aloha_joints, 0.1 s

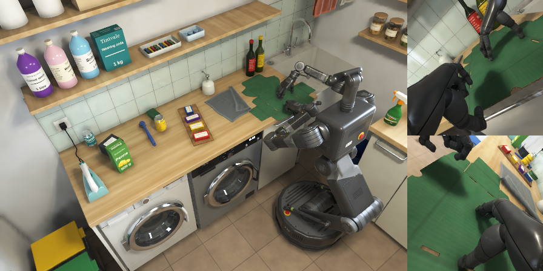R joints 68 33 -50 72 94 -86 -59, 545 -158 15, 1 2 -100, -1 100 2, 96, tips 15 -10 123, 21 106 124, 4 107 125, -13 107 122, -28 104 102. L joints 50 6 -73 125 -14 -115 67, 398 -39 28, 41 1 -91, -91 -1 -41, 30, tips 16 -16 107, 16 -78 107, 6 -44 74, -10 -40 66, -21 -39 59. Torso joints 264. Base. Camera -590 1220 1401, 61 -35 -72, -56 -82 -8
[0.866, 0.102, -1.281, 2.188, -0.249, -2.009, 1.171, 0.32, 0.016, -0.016, 0.107, 0.016, -0.078, 0.107, 0.006, -0.044, 0.074, -0.010, -0.040, 0.066, -0.021, -0.039, 0.059, 1.195, 0.568, -0.868, 1.260, 1.641, -1.509, -1.033, 1.00, 0.015, -0.010, 0.123, 0.021, 0.106, 0.124, 0.004, 0.107, 0.125, -0.013, 0.107, 0.122, -0.028, 0.104, 0.102, 0.264, 0.000, 0.000, 0.000]

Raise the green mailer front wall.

[0.836, 0.123, -1.303, 2.165, -0.272, -1.961, 1.194, 0.31, 0.015, -0.016, 0.107, 0.016, -0.078, 0.108, 0.006, -0.044, 0.074, -0.010, -0.041, 0.066, -0.021, -0.038, 0.059, 1.190, 0.561, -0.884, 1.252, 1.624, -1.508, -1.031, 1.00, 0.017, -0.008, 0.123, 0.021, 0.106, 0.124, 0.003, 0.108, 0.127, -0.013, 0.107, 0.122, -0.028, 0.104, 0.102, 0.264, 0.000, 0.000, 0.000]
